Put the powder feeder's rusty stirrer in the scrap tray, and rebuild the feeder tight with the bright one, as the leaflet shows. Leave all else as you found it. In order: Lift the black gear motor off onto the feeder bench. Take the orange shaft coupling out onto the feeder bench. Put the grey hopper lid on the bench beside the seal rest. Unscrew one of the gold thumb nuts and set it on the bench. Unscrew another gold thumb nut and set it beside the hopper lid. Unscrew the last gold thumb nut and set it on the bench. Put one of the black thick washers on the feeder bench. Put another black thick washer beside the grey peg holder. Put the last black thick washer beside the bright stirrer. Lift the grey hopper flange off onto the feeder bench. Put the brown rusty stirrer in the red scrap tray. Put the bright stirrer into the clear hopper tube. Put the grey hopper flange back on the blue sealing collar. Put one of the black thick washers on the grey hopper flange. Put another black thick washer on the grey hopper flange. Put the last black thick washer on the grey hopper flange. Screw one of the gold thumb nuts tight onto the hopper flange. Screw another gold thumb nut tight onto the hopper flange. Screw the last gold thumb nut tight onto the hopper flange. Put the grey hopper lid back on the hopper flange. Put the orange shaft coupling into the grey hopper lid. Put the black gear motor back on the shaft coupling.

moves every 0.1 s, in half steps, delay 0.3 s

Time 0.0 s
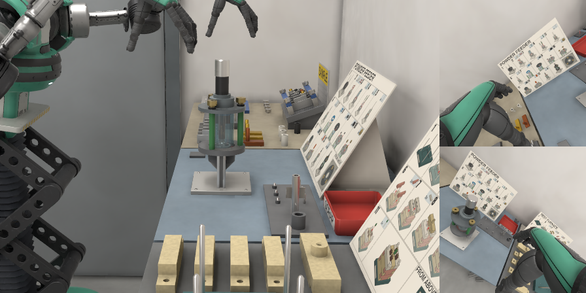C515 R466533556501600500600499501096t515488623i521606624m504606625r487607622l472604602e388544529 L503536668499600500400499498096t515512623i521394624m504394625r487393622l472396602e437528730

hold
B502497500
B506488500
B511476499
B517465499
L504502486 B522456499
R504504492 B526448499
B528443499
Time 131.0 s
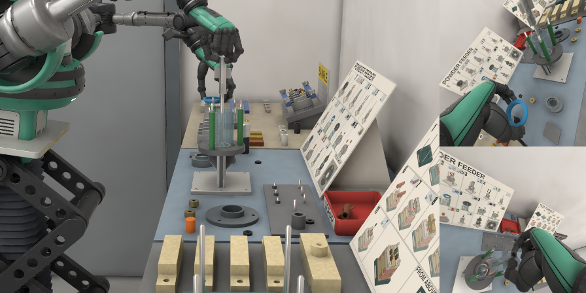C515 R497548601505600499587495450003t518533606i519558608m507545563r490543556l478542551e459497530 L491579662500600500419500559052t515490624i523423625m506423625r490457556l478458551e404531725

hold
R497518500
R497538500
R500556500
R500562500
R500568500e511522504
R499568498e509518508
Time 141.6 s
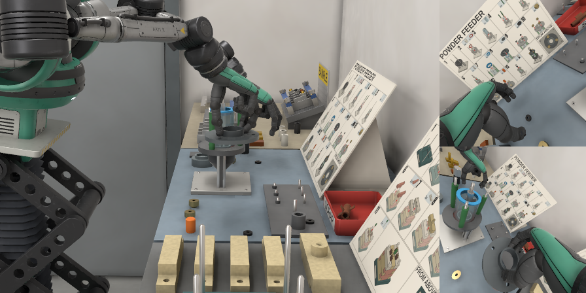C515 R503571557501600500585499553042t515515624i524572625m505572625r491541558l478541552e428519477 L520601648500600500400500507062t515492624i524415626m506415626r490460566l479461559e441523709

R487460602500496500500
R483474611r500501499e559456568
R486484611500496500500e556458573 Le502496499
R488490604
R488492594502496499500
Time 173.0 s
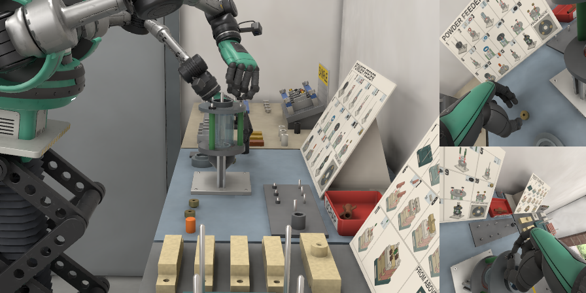C515 R507568602487599491557500418005t518532607i519560608m507545563r490543556l478541551e464506550 L503607649500600500400500500028t515475625i524432625m506432625r490460566l479461560e434527715

R500502500
hold
hold
R500506500
R500512500
R500512500
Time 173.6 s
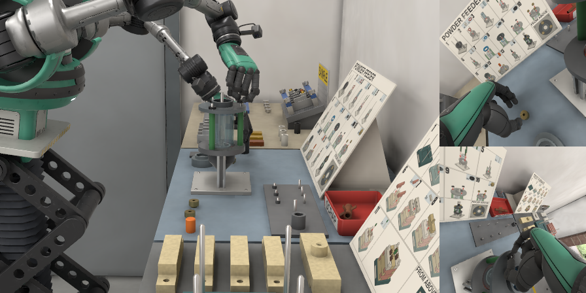C515 R507570602487599491557500418005t518532607i519560608m507545563r490543556l478541551e464507550 L503607649500600500400500500028t515475625i524432625m506432625r490460566l479461560e434527715

R500510500
hold
hold
hold
Rt500503499i500495497
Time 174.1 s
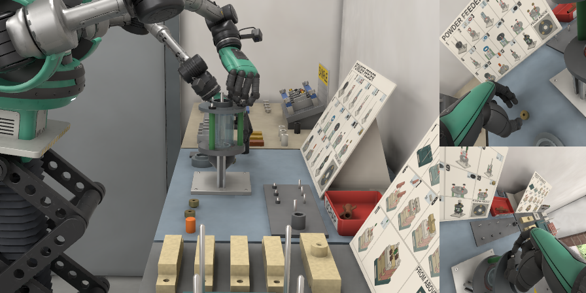C515 R508572602487599491557500418005t518532606i519560608m507545563r490543556l478541551e465508550 L503607649500600500400500500028t515475625i524432625m506432625r490460566l479461560e434527715

Rt500501500i500498499
Rt500499500i500501500
Rt500498500
Rt500497500i500503500
Rt500497500i500503500
Rt500497500i500505500
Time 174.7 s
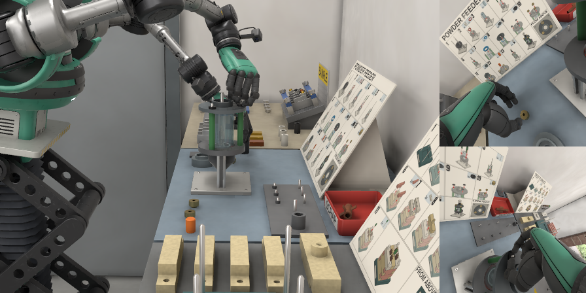C515 R508572602488599491557500418005t518532606i518560608m507545563r490543556l478541551e465508550 L503607649500600500400500500028t515475624i524432625m506432625r490460566l479461560e434527715

hold
R499496498i500502500
R499478498
R500456500m500499502r500499502l500499502
R500436500i499500500m500499506r500497503e488468502
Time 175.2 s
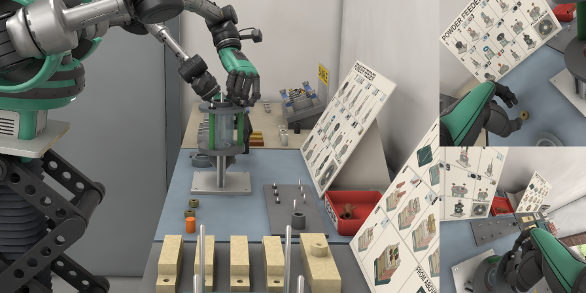C515 R508573602487599491557500418012t518528606i519565608m507545563r490543556l478541551e465508550 L503607649500600500400500500028t515475624i524432625m506432625r490460566l479461560e434527715

R498428497t499501500r500498506l501498505e485462497
R488436482502496499500m500500506r500500504l501499503e484458474
R476454457502490499500m500500506r500500503e480450449
R464478429503484498500r500500502l500500502e475450410
R451498409503478498500r500500502e466454389
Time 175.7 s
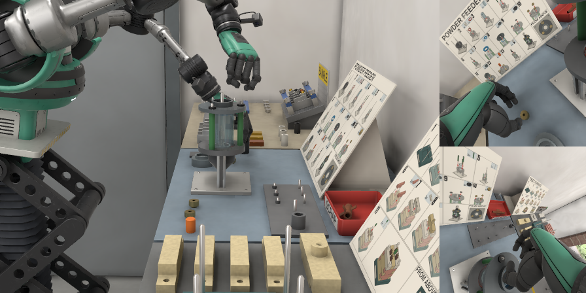C515 R507561601488599491557500418012t518528606i518565608m507544568r490541559l478540554e463503550 L503607649500600500400500500028t515475625i524432625m506432625r490460566l479461560e434527715

R446508400504476499500r500500502e457460381
R445512398504476499500r500500502l500500502e451476380
R446518400504476499500r500500502e449496377
R449530403503476498500e447516379
R456548412505474496500r500499501l501500501e453542386
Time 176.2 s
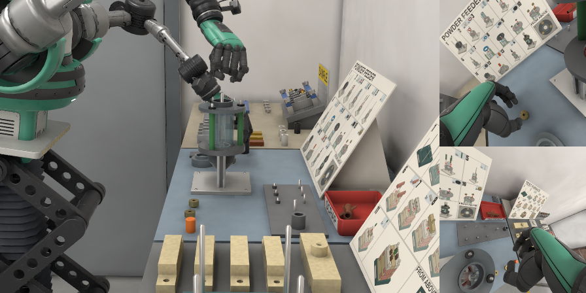C515 R498556583491599492569500428011t517529606i518565608m507544574r490541564l478539557e455491527 L503607649500600500400500500028t515475625i524432625m506432625r490460566l479461560e434528715

R463570425505474496500
R474590441504474499500
R484602457503474498500
R496606470503476498500
R504608476505476496500e490586455
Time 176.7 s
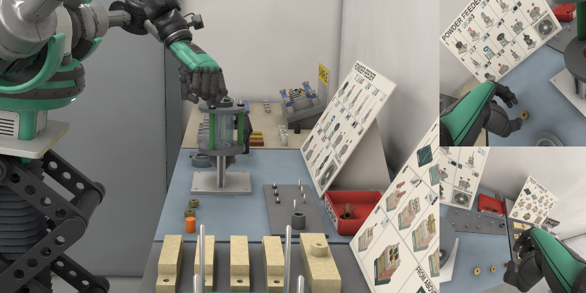C515 R486567560496600495584501446011t517529606i518565608m507544574r490540566l479539559e442497497 L503607649500600500400500500028t515475624i524432625m506432625r490460566l479461560e434528715

R503606475505478496500e481604454 Le500502500
R498598471505480496500e468602456
R486576473503484498500e460578463
R478552479502488496500e460556473
R483530491
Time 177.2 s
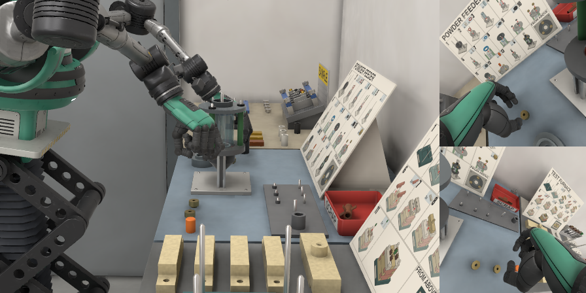C515 R485594552498600498594501466011t517529606i518565608m507544574r490540566l479539559e438517484 L503607649500600500400500500028t515475624i524432625m506432625r490460566l479461560e434528715

hold
R500500500
hold
hold
Rt501497504i499504506m499500505
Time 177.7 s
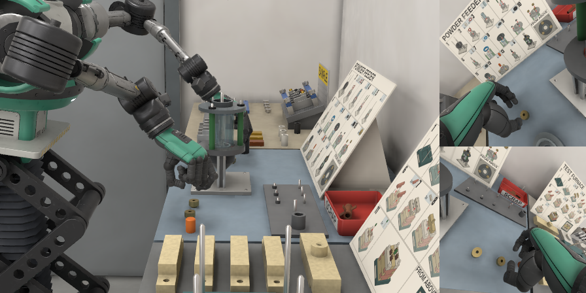C515 R482606548500600500597500474011t517529606i518565608m507544574r490540566l479539559e431530478 L503607649500600500400500500028t515475625i524432625m506432625r490460566l479461560e434528715

R500500500t501487514i500516515m499504523
Rt501472518i500530517m497527544
Rt498466512i506531510m499551544
Rt498473503i506522501m500552526
Rt497486498i506510498m503538507
Rm502518500
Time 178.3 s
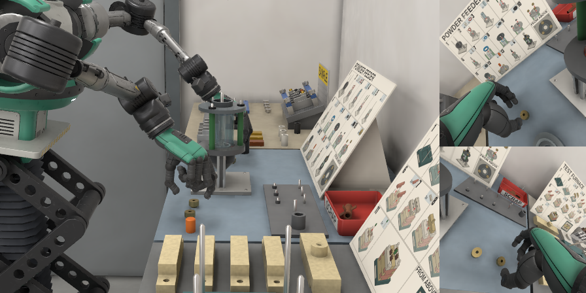C515 R482606548500600500597500474050t518509623i517590626m504557610r490540566l479539559e431530478 L503607649500600500400500500028t515475625i524432625m506432625r490460566l479461560e434528715

hold
hold
Rt500499500
hold
hold
Rt500508502i500497501m500497500
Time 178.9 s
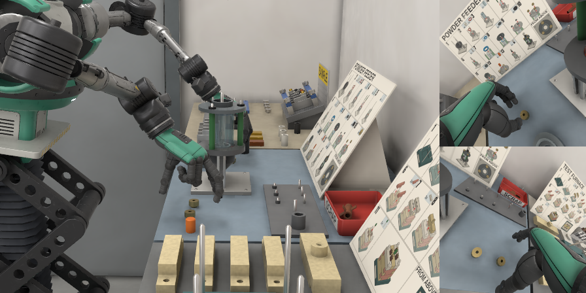C515 R482606548500600500597500474096t515488623i524606624m506606625r490540566l479539559e431530478 L503607649500600500400500500028t515475624i524432625m506432625r490460566l479461560e434528715

Rt500512501i500492501m500492500
Rt500511501i500489501m500488500
Rt500511500i500488500m500488500
Rt500512500i500489500m500488500
Rt500512500i500489500m500488500
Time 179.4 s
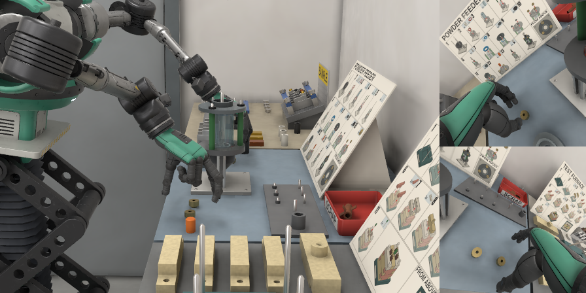C515 R482606548500600500597500474088t515497625i524599626m506601625r490540566l479539559e431530478 L503607649500600500400500500028t515475625i524432625m506432625r490460566l479461560e434528715

Rt500512500i500489500m500488500
Rt500511500i500489500m500488500
Rt500510500i500488500m500488500
Rt500509500i500489500m500489500
Rt500502500i500494500m500495500
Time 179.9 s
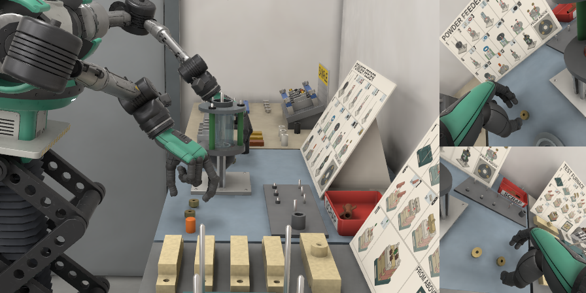C515 R482606548500600500597500474053t515514625i524581626m506581625r490540566l479539559e431530478 L503607649500600500400500500028t515475624i524432625m506432625r490460566l479461560e434528715

Rt500503500i500496500m500496500
Rt500501500m500499500
Rt500507499i499495499m500496499r500500499l500500499
R500502500t500501500i500499500m500499500r500501500l500499500
R500514500t500501500i500501500l500500501
R500530500r500500501l500500501
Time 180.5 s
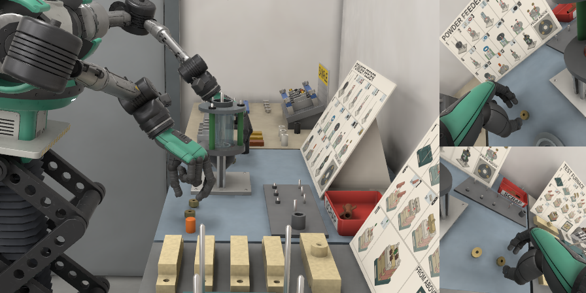C515 R482606548500600500597500474031t515523625i524569626m506569625r490540566l479539559e431530478 L503607649500600500400500500028t515475624i524432625m506432625r490460566l479461560e434528715

R498540501m500501500
R498542501e508524504
R500536500e504524502
R500526500
R500514500
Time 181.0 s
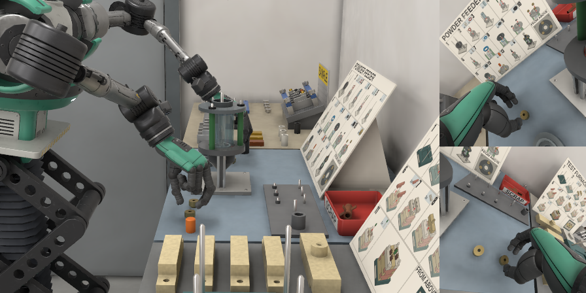C515 R482611548500600500597500474028t515525624i524568625m506568625r490540566l479539560e433531478 L503607649500600500400500500028t515475625i524432625m506432625r490460566l479461560e434528715

hold
hold
Rt500503500i500497500m500497500
Rt500505500i500495500m500495500
Rt500505500
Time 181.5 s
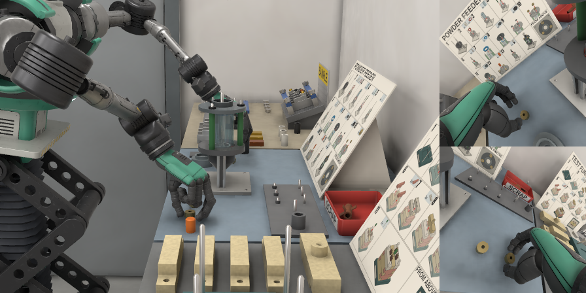C515 R482617548501600500597499474028t515525624i524568625m506568625r490540566l479539560e434535479 L503607649500600500400500500028t515475624i524432625m506432625r490460566l479461560e434528715

Rt500505500i500495500m500495500
Rt500505500i500495500m500495500
Rt500505500i500495500m500495500
Rt500502500i500499500m500499500
Rt501509497i499497498m500497498r500500499l500500499
Rt501515495i499494498m500495497r500500497l501500497
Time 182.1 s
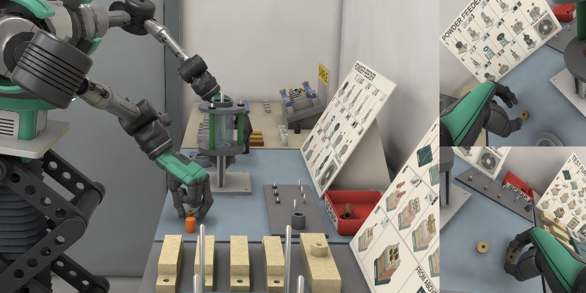C515 R482617548501600500597499474017t515530625i524563626m506562625r490540566l479539560e434535479 L503607649500600500400500500028t515475624i524432625m506432625r490460566l479461560e434528715

Rt502519493i499492497m500492496
Rt501517494i499491497r500500497l501501497
Rr500500497l501500497
R500498500r500500497l501500498
R500480500r500500497l500500498
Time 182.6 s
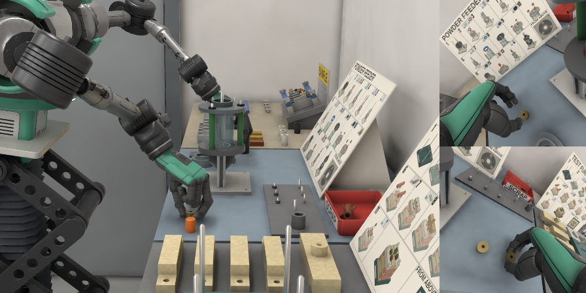C515 R482617548500600500597500474014t515533624i524561625m506561625r490540564l479539557e433535479 L503607649500600500400500500028t515475624i524432625m506432625r490460566l479461560e434528715

R501458502
R511436507500506500500r500501497l500500498
R520422512500510500500
R522408521501518502500t502517495r500501498l500501498e526462517
R516398526501524502500
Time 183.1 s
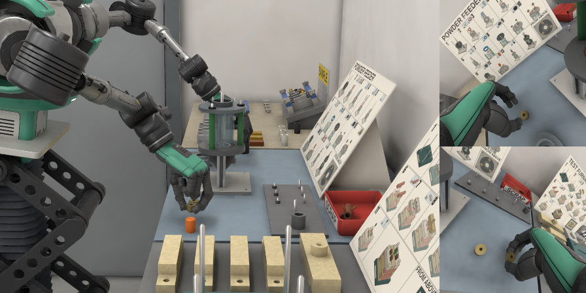C515 R482612548500600500596500474013t515532624i524561625m507561625r490540560l479540554e432534478 L503607649500600500400500500028t515475624i524432625m506432625r490460566l479461560e434528715

R504392528498528501500r499501498
R494392525498528501500
R494392525498530501500r500501499l500501499e536450535
R501394527498530501500e538446541
R512402541498532501500e546442558
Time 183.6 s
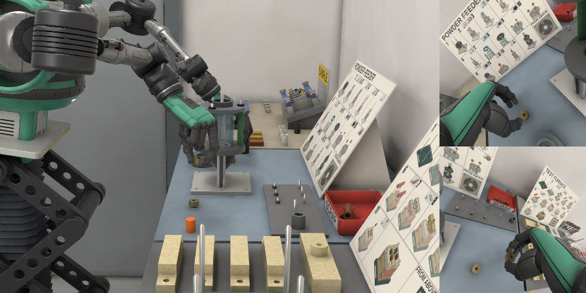C515 R485587554500600500590500456013t515532624i524561625m507561625r490541557l478540552e438525482 L503607649500600500400500500028t515475624i524432625m506432625r490460566l479461560e434528715

R525414557498532501500e551426580
R534432575498532501500e549412604
R543450586500532500500e539408620
R548470592500532500500e529418630
R552480594500530500500e520434635
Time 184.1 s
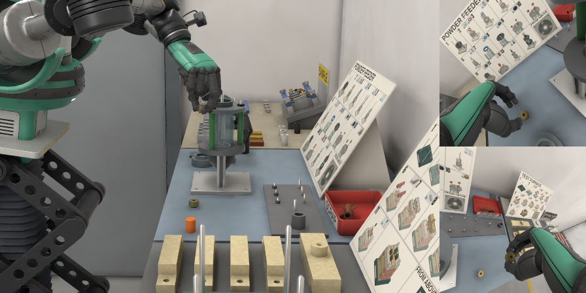C515 R488562564500600500574500433013t515532624i524561625m507561625r490542556l478541551e449511496 L503607649500600500400500500028t515475624i524432625m506432625r490460566l479461560e434528715

R553486596500528500500e522468631
R552490594502528499500e523498622
R546494586502526499500
R538500574502522499500
R526516549500514497500
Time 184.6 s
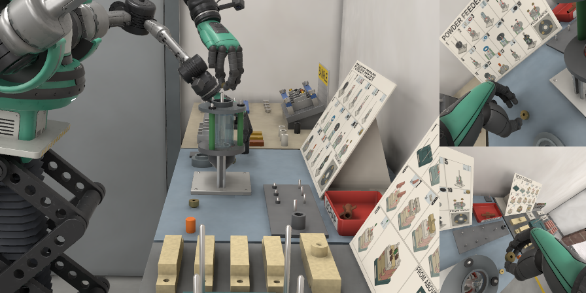C515 R500556588499600499553500415013t515532624i524561625m507561625r490542556l478541551e457493529 L503607649500600500400500500028t515475625i524432625m506432625r490460566l479461560e434528715

R514534524
R506542508502502499500
R501540502
R500526500
hold
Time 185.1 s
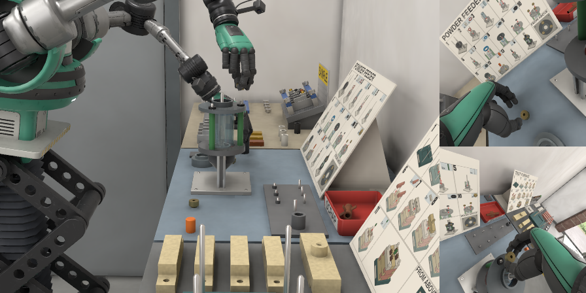C515 R508560602500600500541500409013t515532624i524561625m507561625r490542556l478541551e461498549 L503607649500600500400500500028t515475624i524432625m506432625r490460566l479461560e434528715

hold
hold
R499504498
R497510500
R498510501
hold
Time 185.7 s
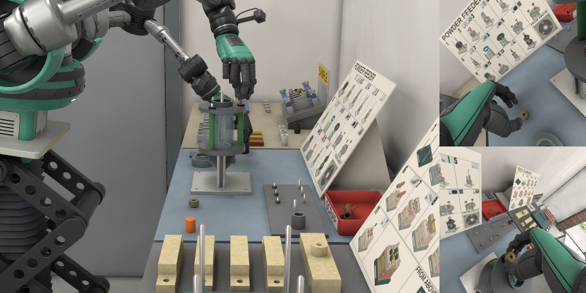C515 R508564602500600500540500409013t515532624i524561625m507561625r490542556l478541551e462501550 L503607649500600500400500500028t515475624i524432625m506432625r490460566l479461560e434528715

hold
hold
R499500498499504498500 L499514498
R500502500499514498500 L499530498
R503502500500540500500e512536521 L499542498
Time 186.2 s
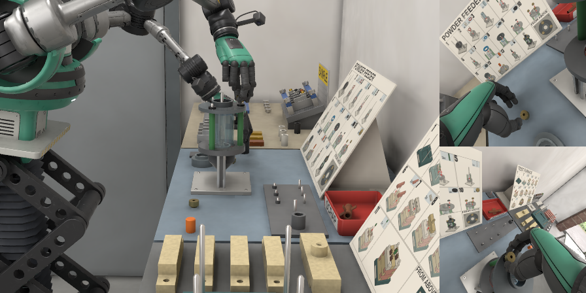C515 R508566603500600500540500409013t515532624i524561625m507560625r490542556l478541551e462502550 L503607649500600500400500500028t515475624i524432625m506432625r490460566l479461560e434528715

R502502499498562501500t502513496i498494498m499494498r500501500e518558529 L498544497
R502502499498540501500t501504499i499498500m500498499 L499538496
R503502498500502500500t501500500i500501500m500501500r500499500e508524497 L502526499t500497500i500502500m500502500e508508497
R510498500500480500500t501499500i501502500r500499500e509516485 L500512500t500494500i500505500m500504500e505500496
R520498499500478500500t501499500i501502500m500502500e507518492 Lm500504500
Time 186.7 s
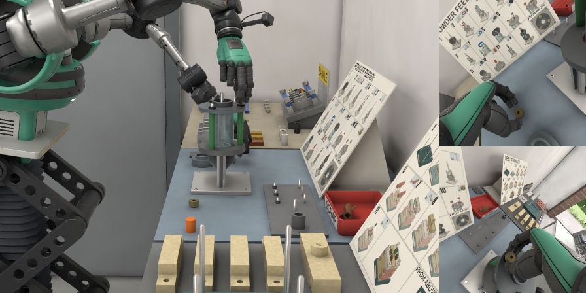C515 R508566603501600500516500401014t515532624i524561625m506560625r490542556l478541551e464508554 L503615649500600500400500500028t515475624i524432625m506432625r490460566l479461560e436531714

R527496502500484500500t501499500i500503500m500502500e503512500 Lt500495500i500505500m500504500
R524496504t501499500i500502500m500502500e501508507 L500502500t500495500i500505500m500504500
R514496517t500498500r500499502l500499501e496500524 Lt500500499i500505500m500504500
R497496525t500499500i500501500r500498503l501497503e494498525 Lt500498499i500501500m500501500
R456500512m500501500r500499506l501498505e498486491 Lt501492498i499503499m500503499r500500499l500500499
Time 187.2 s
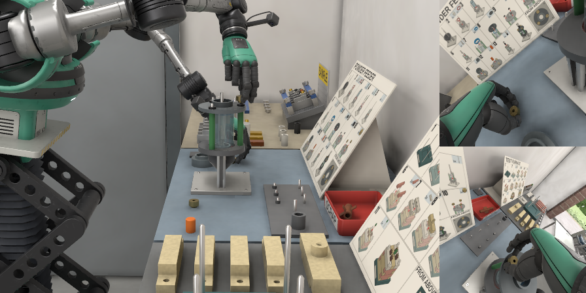C515 R511566603500600500524500403019t515529625i524563625m506563625r490542556l478541551e466513553 L503618649500600500400500500018t515469625i524437625m506436625r490460566l479461560e437531713

R423500487e501468456 Lt502484496i499505498m500505498r500500497l501500497
R442500459e494454444 Lt502480494i499507497m500507497
R490496449m499496499r500500502l500500502e489452460 L498498501t502482494r500500497l501499497
R546500471m500499500r500500502e492478499 L498488501i498509497m499508496r500500497l501500497
R575502504t497505499e504524537 L500474500m499509496r500500497l500500498
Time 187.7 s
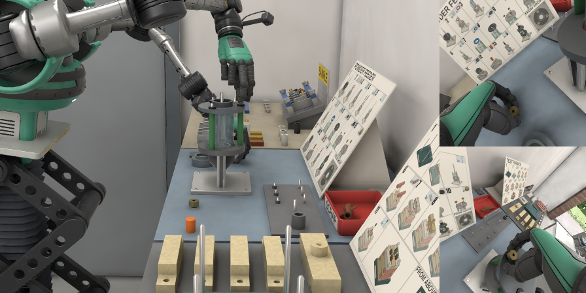C515 R506566604501600499524499403026t515528625i526570626m507569626r491540562l479539556e465510552 L503618649500600500400500500015t515468624i523439625m506438625r490460565l479461559e437531713

R557500536t502507499l500500501e507542553 L503460500r500500497l500500498
R513500546t507513498e506544546 L503456500
R451500529t502504499r500500501l500500501 L502456499r500499497l500499498
R418500493t501500500l500500501e504484456 L497464500
R438500460t500498501e494458441 L496482498
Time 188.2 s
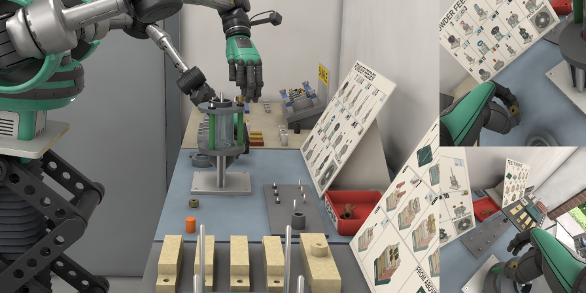C515 R514565602499600500524500403025t513525625i524565625m506565625r491540564l479539558e464509554 L503614649500600500400500500013t515467624i523439625m506438625r490460560l479461555e436530714

R489498447i498496499e488450459 Lt501484495r500499498l500499498
R548500470e490476497
R578500502e503520536
R556500535t502507499e508548552 Li499509497r499499499e502500499
R512500547t508513498e506548543
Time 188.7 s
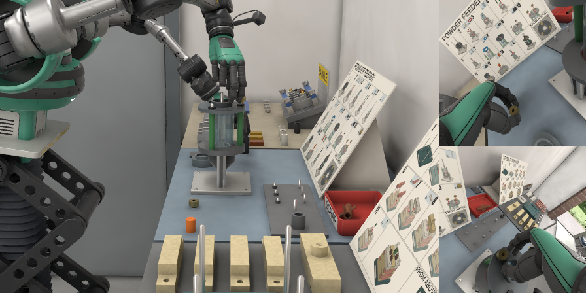C515 R504565599501600500525500403028t518523626i524566625m506566625r491540565l478539559e464505548 L503607649500600500400500500014t515467624i523439625m506438625r490459557l478459552e434527715

R451502529t503505499r499500501e506518501
R420500492t501500500e503482459
R440500460e495462443
R490496449e486450457
R548500470i500498500l501500501e490476497
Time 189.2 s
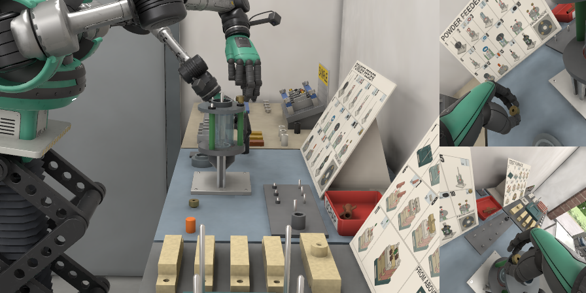C515 R511565606500600499524499403023t515530624i524565625m507570627r490540565l478539559e465512556 L504607649500600500400500500013t515467624i524439625m506438625r490458556l478459551e434527714

R577500503t496505499e502518534
R556502535t502507499e509546554
R513502546t508513499e506546546
R453504527t503505499 L500500500
R420498492t501500500e502480458
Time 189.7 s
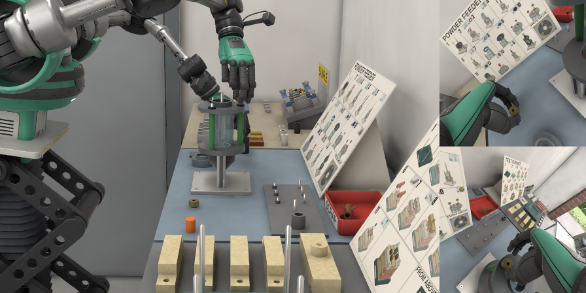C515 R511565600500600500525500403032t508519625i524566625m506565625r490540566l479539560e464506551 L503607649500600500400500500013t515467624i524439625m506438625r490458556l478459551e434527715

R439500459e495458443 Le498502501
R487496449e488452459
R548502470t499500500e493480501
R580502501t496508499e503520536
R557500534t501508499e508544552
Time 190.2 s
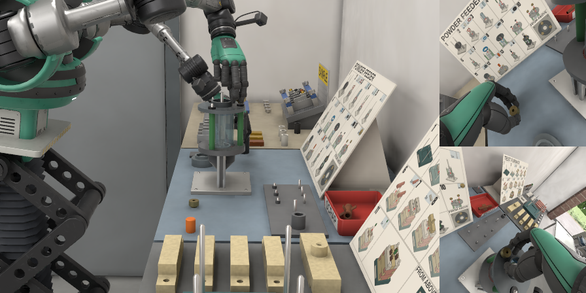C515 R504565602501600500525500403024t516528625i524567626m507566626r490540566l479539560e465507550 L503607648500600500400500500013t515467624i524439625m506438625r490458556l478459551e434527715

R510502545t507513498e508546545 Le500500500
R451502529t502504499
R418498493t501500500e503480459
R439502459e496462444
R489498447t500498500e489452460
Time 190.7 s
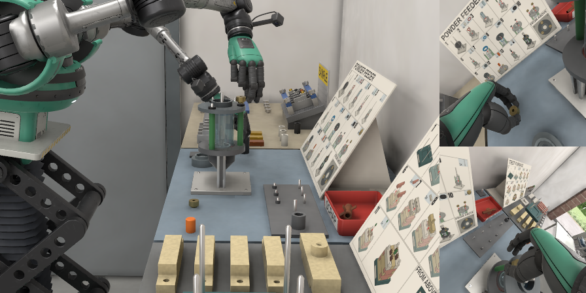C515 R513566604499600500524500403022t514529624i524566625m506565625r490540566l479539560e465512556 L503608649500600500400500500013t515467624i524439625m506438625r490458556l478459551e434528715

R549500469t499501500e492476499
R577504503t496505499e503522536
R557502536t502507499e508546552 Le498502501
R513502546t508513499e506544546
R453500527t503505499e506518501
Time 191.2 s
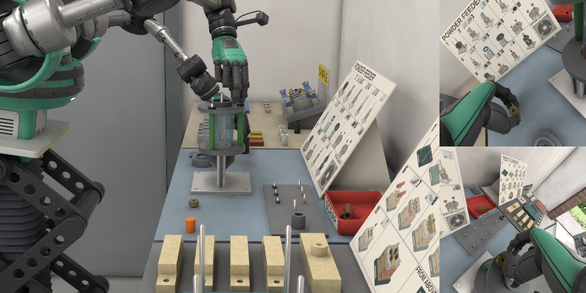C515 R507565599500600500525500403028t512523625i524566625m506565625r490540566l479539560e464505549 L503607649500600500400500500013t515467624i524439625m506438625r490458556l478459551e434528715

R418500496t501500500e503486459
R430502486e502480460
R465500495e500490484
Ri499495499e502500499
Rt499500500i499496499
